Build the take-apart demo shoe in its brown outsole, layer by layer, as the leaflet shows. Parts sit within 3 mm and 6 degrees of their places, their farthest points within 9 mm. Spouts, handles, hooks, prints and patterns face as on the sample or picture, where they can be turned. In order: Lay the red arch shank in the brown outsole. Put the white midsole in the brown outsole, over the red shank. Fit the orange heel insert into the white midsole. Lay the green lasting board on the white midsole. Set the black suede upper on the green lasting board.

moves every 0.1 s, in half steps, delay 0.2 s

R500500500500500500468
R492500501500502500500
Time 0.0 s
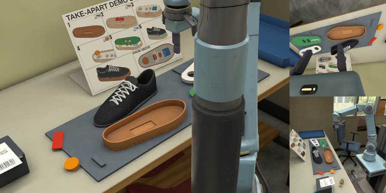C534 R509630490501600501423501436072e526559414

R482502501500504500500
R461512503500506500500
R438526503500510500500
R420538505500514500500
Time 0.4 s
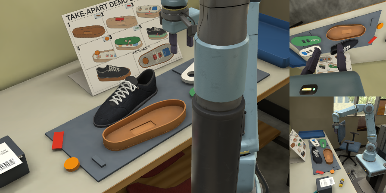C534 R506631490501600501422501437040e526559414

R409548506500516500500
R406552505500516500500
R406554505500516500500
R406556505500518502500
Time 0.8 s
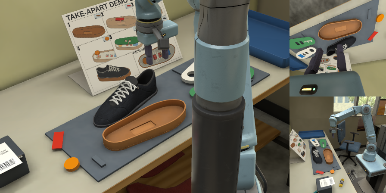C534 R489640492501600501416501446040e521561421

R406558505500518502500
R408556505500516500500
R406556505500516500500
R409558506500516500500
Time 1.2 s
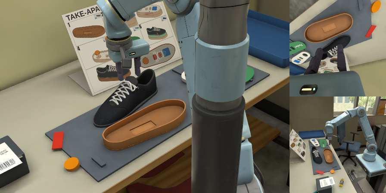C534 R468652493500600500410500457040e513566431

R409560506500516500500
R409560506500516500500
R408558505500516502500
R409560506500516502500e439556535
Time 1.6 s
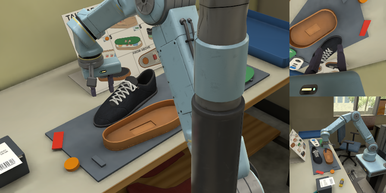C534 R448665494501600500405501468040e500575441

R409562506500516500500e435560533
R414562504500516500500
R420558505502514500500
R432554506502512500500
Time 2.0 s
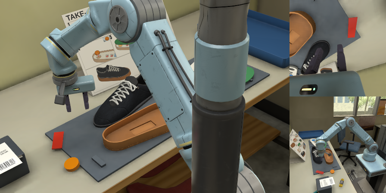C534 R428678495501600500402501480040e485588449

R444546504500510500500
R463534501500508502500
R480522500
R490512500
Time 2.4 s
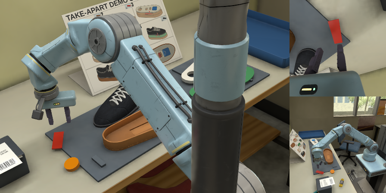C534 R414689496501600500401501489040e472600452

R496504501500500500500
hold
hold
R500502500
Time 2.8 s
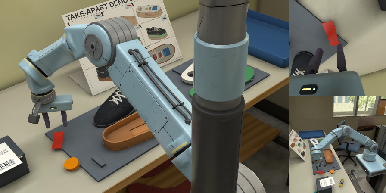C534 R412691496500600500401500490040e470603453

R500514500
R498528502
R498542502
R498548502
R498540500
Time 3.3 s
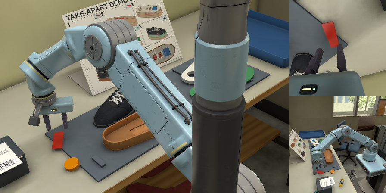C534 R412694496500600500401500490040e469605454

R500526500
R500512500
hold
hold
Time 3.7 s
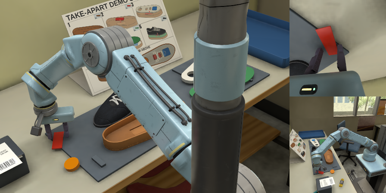C534 R411703496500600500401500490040e467610455

R500498500500500500460
hold
hold
hold
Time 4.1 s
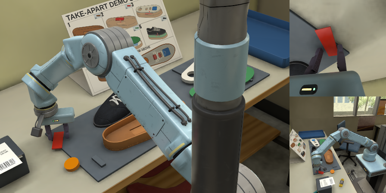C534 R411703496500600500401500490040e467610455

hold
hold
hold
R500490500
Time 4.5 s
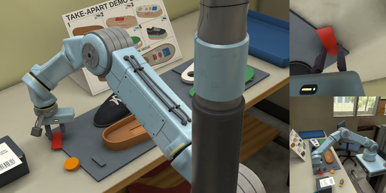C534 R411703496500600500401500490029e467610455

R500478500
R500464500
R500458500
R500464500
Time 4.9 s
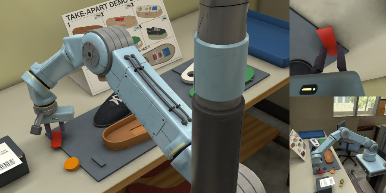C534 R411700496500600500401500490029e468608455

R500478500
R500490500
hold
hold
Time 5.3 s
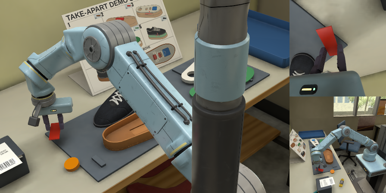C534 R411693496500600500401500490029e469605453

hold
R510496502500504500500
R522490504500510500500
R543486508500520500500
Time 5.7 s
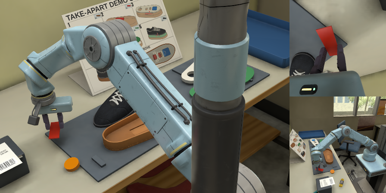C534 R411693496500600500401500490029e469605453

R565486510500528500500
R585488514500536500500e551458499
R597490516500542500500e555458500
R601492517500544498500e553460498
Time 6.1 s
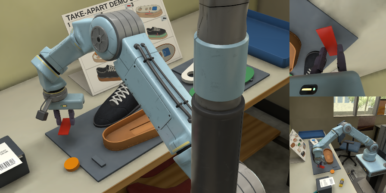C534 R422690498500600500400500507029e474599453

R601492515500544498500
R603496517500544500500
R599498516500544500500
R601500517500546500500
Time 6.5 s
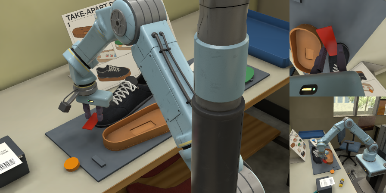C534 R444688502500600501408500539029e486590452

R599504514500544500500
R597506514500542500500
R587508514500538498500
R569512513500530498500
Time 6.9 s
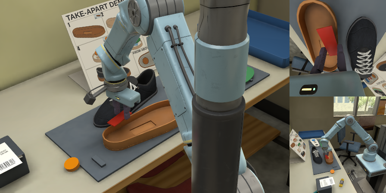C534 R466689505500600501426499567029e495585452

R553516508498524500500
R534516504500514500500
R518514503500506500500
R504508501500504500500
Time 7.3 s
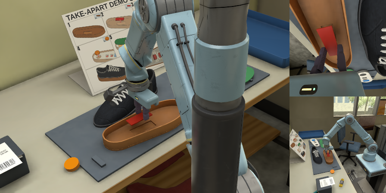C534 R480692508500600501442499582029e501584453

R500502500500502500500
hold
R500500500
R500502500
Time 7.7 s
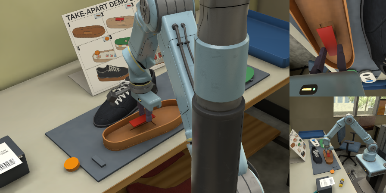C534 R482693508500600501444499583029e501585454

R500512500
R500522500500498502500
R500528500
R500528498498498502500
R500524498
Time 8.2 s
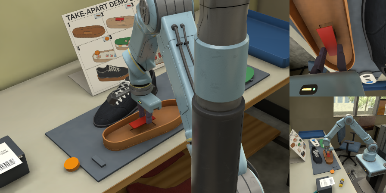C534 R482696508499600501443499582029e501587456

R500516502500500502510
R500508500500500502508
R500504500500500500500
hold
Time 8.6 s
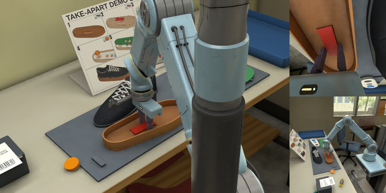C534 R482700508499600500443499582032e501589458

R500500500
hold
hold
R500486502
R497472504
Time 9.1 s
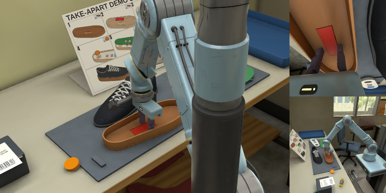C534 R482701508499600500443499582037e501589458

R498454502
R500446502
R500454500
R500472500
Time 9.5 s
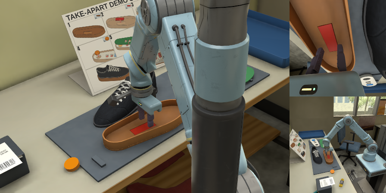C534 R481695508499600500443499582037e502586455

R500488500
hold
hold
hold
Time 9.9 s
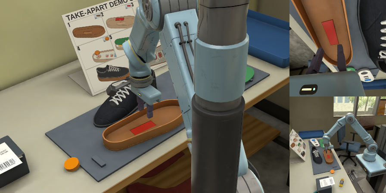C534 R481688508499600500443499582037e503582452

B500494500
B500484500
R502500502 B500473500
B500463500
B500454500
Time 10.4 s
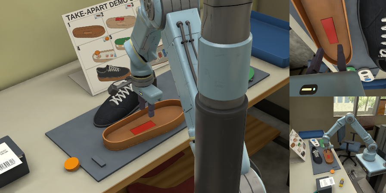C534 R483688510499600500443499582037e505583454

B500446500
B500440500
B500438500
B500436501
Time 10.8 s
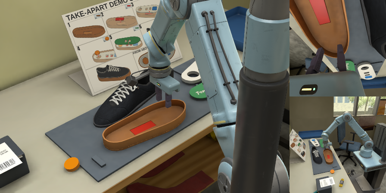C534 R498688522499600500443499582037e520583466

B500437501
B500439500
B500444500
B500451500
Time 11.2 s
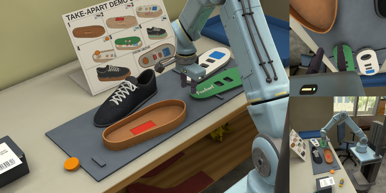C534 R519688540498600500443499582037e541583484

B500458500
B500468500
B500478500
B500489500
